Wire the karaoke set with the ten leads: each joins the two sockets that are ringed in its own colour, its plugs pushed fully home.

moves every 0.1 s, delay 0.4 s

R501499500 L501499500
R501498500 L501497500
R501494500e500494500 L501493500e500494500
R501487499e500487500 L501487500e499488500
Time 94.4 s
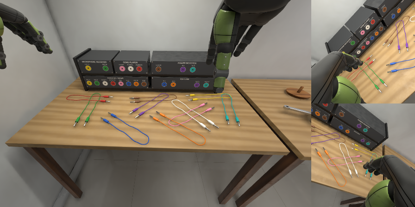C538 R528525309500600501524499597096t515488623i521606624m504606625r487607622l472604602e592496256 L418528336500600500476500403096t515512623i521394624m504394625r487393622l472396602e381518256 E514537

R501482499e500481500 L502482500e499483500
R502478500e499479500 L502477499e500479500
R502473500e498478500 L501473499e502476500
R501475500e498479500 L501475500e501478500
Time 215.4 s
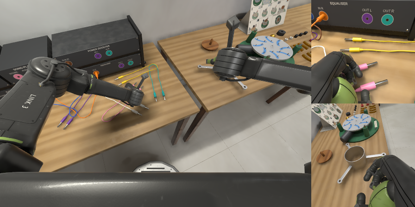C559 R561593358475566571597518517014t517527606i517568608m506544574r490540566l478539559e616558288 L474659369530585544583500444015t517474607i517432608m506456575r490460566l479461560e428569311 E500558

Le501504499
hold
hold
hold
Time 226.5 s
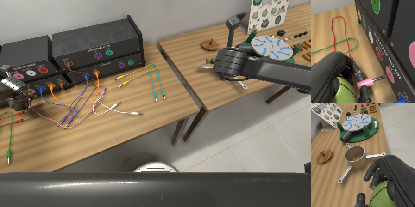C559 R561592358475566571597517517014t517527606i517568608m506544574r490540566l478539559e616558289 L338647344496589546590483541002t518466607i519445608m506455562r490457556l478458551e375557270 E500558

L498497508
L497498509
L498498510
L498497512t503483490i505521485
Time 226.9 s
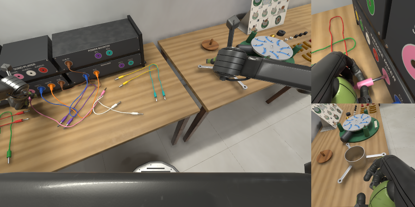C559 R561592359475566571597517517014t517527606i517568608m506544574r490540566l478539559e616558289 L337647346496588547590482541002t518466607i519445608m506455562r490457556l478458551e376557272 E500558

L497498513t503480488i505523482
L498499510t504477485i507525479
L498498510t505474482i507527478
Lt506472479i507528475
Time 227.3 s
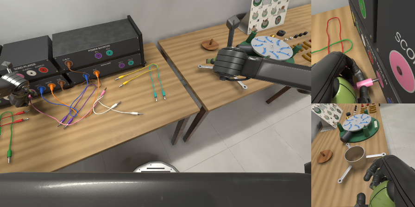C558 R561592359475566571597517517014t517527606i517568608m506544574r490540566l478539559e616558289 L335647350496588547590483541002t517466606i519445608m506455562r490457556l478458551e378559276 E500558

Lt507471478i508529474
hold
hold
hold
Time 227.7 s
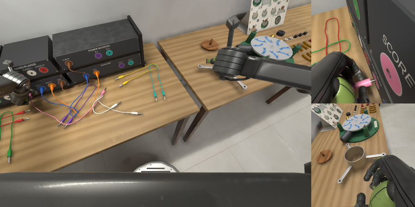C558 R561592359475566571597518517014t517527606i517568608m506544574r490540566l478539559e616558290 L334647352495589546589483541001t515466606i519445608m506455562r490457556l478458551e379560279 E500558

hold
L498498508499501504500
L498498509497501508500
L499499510496501510500
L499499511496500510500
